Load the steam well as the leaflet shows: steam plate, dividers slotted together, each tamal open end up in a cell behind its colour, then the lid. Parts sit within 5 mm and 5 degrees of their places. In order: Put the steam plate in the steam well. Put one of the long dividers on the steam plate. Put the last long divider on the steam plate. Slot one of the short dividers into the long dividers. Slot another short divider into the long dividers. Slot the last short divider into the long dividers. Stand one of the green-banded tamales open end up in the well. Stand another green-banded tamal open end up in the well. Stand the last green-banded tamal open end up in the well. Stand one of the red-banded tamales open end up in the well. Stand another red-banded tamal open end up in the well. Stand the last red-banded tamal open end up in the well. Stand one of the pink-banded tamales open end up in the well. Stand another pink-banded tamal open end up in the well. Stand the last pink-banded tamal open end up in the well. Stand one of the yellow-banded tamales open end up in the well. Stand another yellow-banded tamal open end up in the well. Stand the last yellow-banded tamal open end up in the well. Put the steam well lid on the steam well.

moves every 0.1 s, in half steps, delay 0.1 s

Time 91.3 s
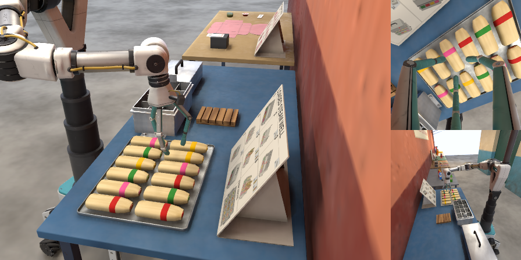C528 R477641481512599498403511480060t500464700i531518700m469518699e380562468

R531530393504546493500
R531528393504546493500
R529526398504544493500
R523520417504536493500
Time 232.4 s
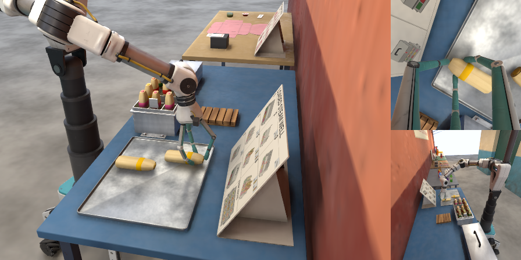C528 R496662501516599496404517523044t500476698i528513698m473513698e411543483

Rt500494502i498502501m502502501
Rt500492502
Ri497503501m502502501
R497496503t500499500i496502500m503502500
R497482503m504502500
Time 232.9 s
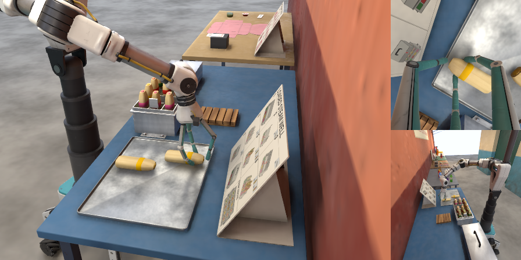C528 R497662501517599496404517523050t500469700i528515700m472515700e411543483

R499466502t500501500i495501500
R502446501i495501499m505500499
R500434503i494499499
R490428505m506498499
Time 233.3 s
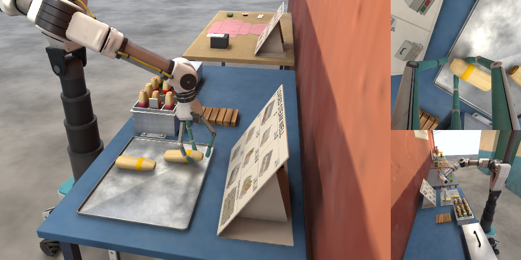C528 R497658501517599496404517523051t500470699i528517700m472517700e410541482

R477424509
R451430514i494498498m507498499
R432440518i493498498m507498499
R419456521i493497498m507498499
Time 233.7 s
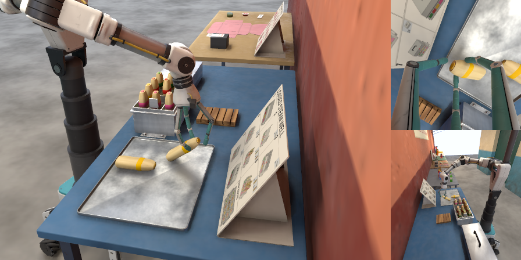C528 R494646502517598496404518522050t500470699i527517700m473516700e406533479

R419470521
R428484520m507498498e457472476
R440492517t500503500i497500499m505499499
R461496512t500505500i499500500m502500499
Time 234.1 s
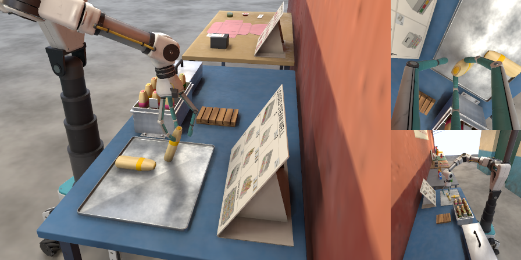C528 R481640505517598496404518522048t500470699i527515699m473515700e397526474

Rt500505500i499501500
Rt500505500i499501500m501500500
R500500503t500501499i497499499m504499499
Rt500504498i491496498m509496498
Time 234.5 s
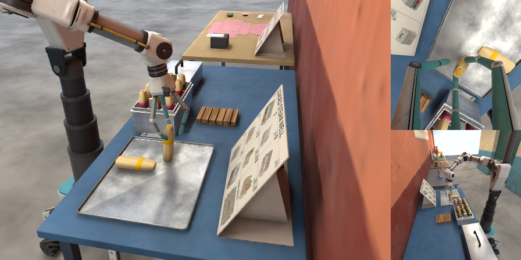C528 R476640506517598496404517523045t500476699i528516700m472515700e395524473

Rt500506498i488494497m512494497
hold
hold
hold
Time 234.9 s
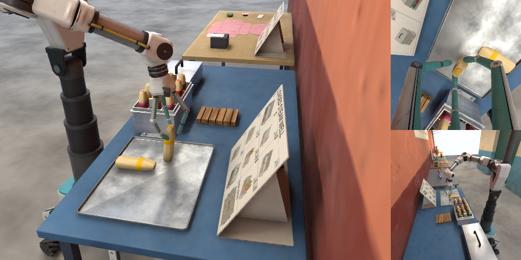C528 R476640506517599496404517523037t500483697i527512699m474511699e395524473

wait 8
R499482502t500502499i487496497m513496497
R499464504t500506498i481493495m519493495
R497432513t500506498i481493495m520493495
R495408527t500504499i481494495
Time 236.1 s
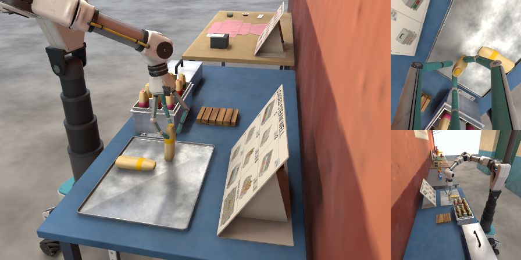C528 R476638506517599496404517523034t500486696i526510699m474510699e395524473

R491390550i481495495m519495495
R487388571
R484394589e506438521
R482402601
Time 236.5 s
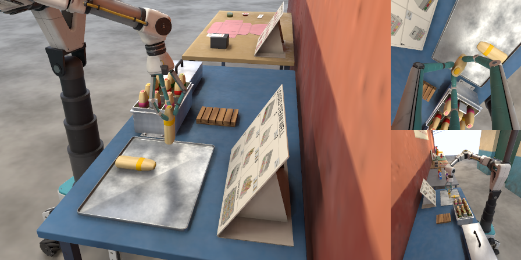C528 R475622512517598496404518523031t500489695i526509698m475508699e392515473

R480412609500498500500
R481418615m519496495
R479426617
R478432621500500500500
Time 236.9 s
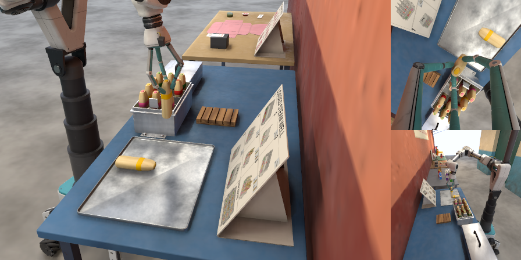C528 R472607529517598496404518522031t500489695i526509698m475508699e396505479

R477442625e541450556
R478450631
R478464634500500500500
R477482635
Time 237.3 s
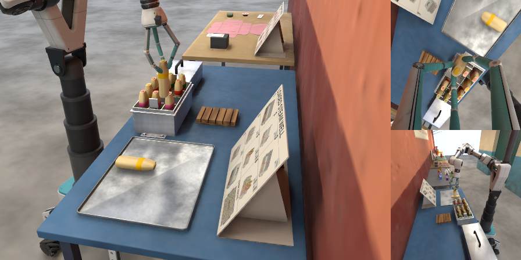C528 R469597549518598496404518522031t500489695i526509698m475508699e403496488

R476508627
R479532614m519497495
R484562589500498500500
R488580566e555526552
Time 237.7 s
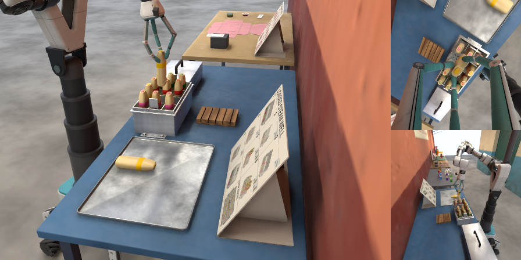C528 R465598573518598495404518522031t500489695i526509698m475508699e417493504

R492578538
R494560519501500498500
R496534507
hold
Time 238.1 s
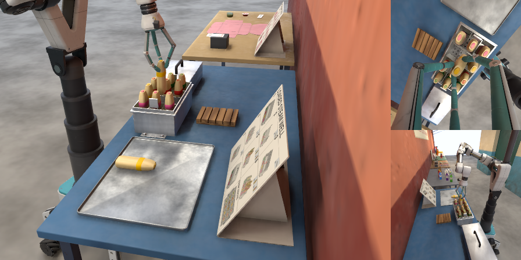C528 R464610579518598496404519521031t500489695i526509698m475508699e422497509

hold
hold
hold
R496524505
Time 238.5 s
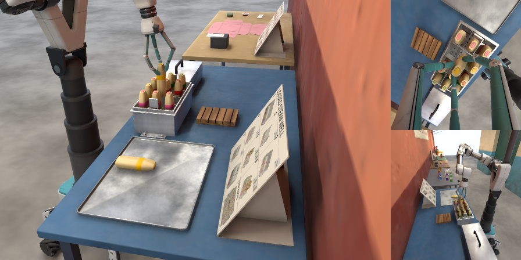C528 R464612579518598496404519521031t500489695i526509698m475508699e423498509

R493552505
R492584503
R495594503
R497588503
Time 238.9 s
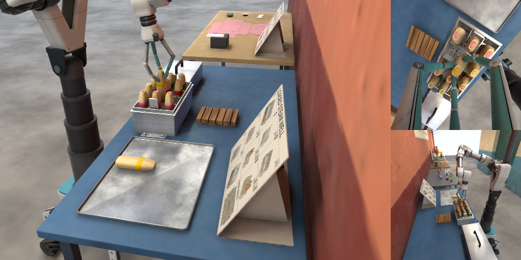C528 R463623579518598496404519521031t500489695i526509698m475508699e427504511

R497572503
R499548504e515526510
R497530503
hold
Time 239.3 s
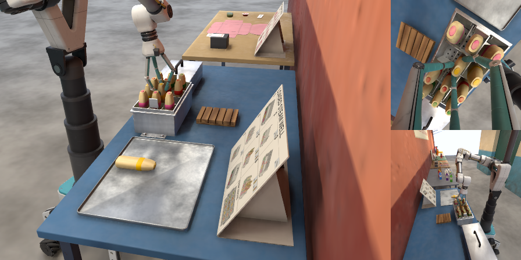C528 R463633579518598496404519521031t500489695i526509698m475508699e430510513

hold
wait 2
R502502501i490498498m510498498
Ri500500501m500500501
R502502501t500499500i501501500m499501500
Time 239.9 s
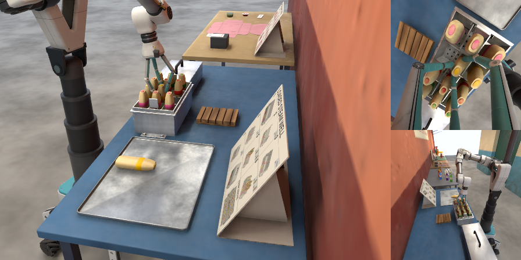C528 R463634579518598496404519521031t500489695i527508698m475507699e430510513

R502500501t500498500i501501500m499501500
Rt500497500i501501499m499501499
Rt500497500i502502500m498502500
Rt500485502i506507500m494507500
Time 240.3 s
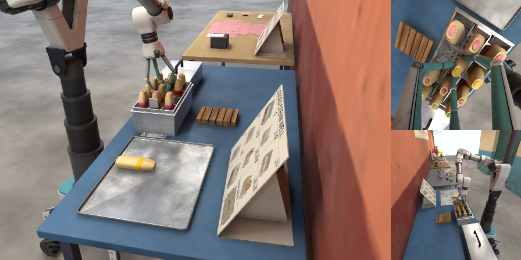C528 R463634579518598496404519521036t500487695i529509698m472508699e430510513

R500496503t500483503i506509501m495509501
R500484503t500485503i502506501m498507501
R499466502t500492502i500503501
R499448502t500495501i498501500
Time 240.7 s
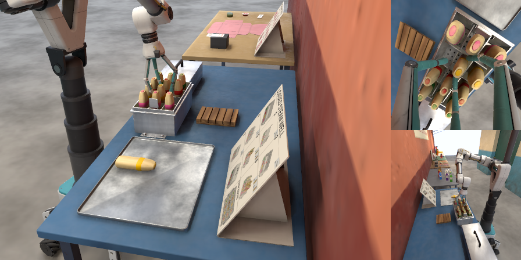C528 R463634579518598496404519521058t500469698i534518699m467517699e430510513

R497436495i498500500m501500500
R496434471
R495442438
R492456404i499500500e429476413
